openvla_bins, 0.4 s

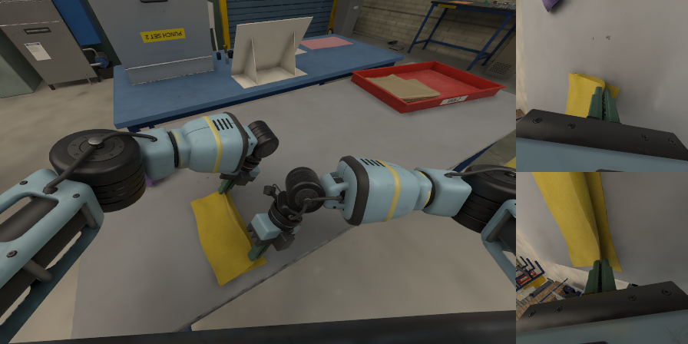R -8 197 443, -47 79 40, 74 10 67, 3. L -107 55 570, -55 65 52, 75 10 66, 3. Base. Head -3 48. Camera 488, 0 -67 -74

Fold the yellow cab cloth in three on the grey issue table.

130 127 129 121 118 135 9 131 127 130 124 121 134 9 128 128 128 128 128
